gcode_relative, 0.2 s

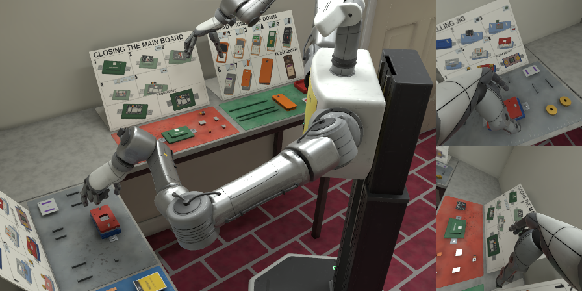R 483 -475 241, 0 0 -100, 100 0 0, 104, tips 9 -10 133, 25 112 135, 7 113 135, -11 113 131. L 716 166 81, 13 -24 -96, -79 -62 5, 53, tips 11 -3 134, 16 -99 136, 7 -47 80, -11 -43 71. Base. Camera 278 1295 1096, 7 -81 -58, -100 -9 1

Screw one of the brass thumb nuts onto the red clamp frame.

T2 G91 G1 X9.1 Y-26.0 Z-1.1 A3.9 B2.2 C2.2 S41.5
T2 M100 (thumb) 1.1 -6.6 -0.3
T2 M100 (index) 0.0 7.4 -0.5
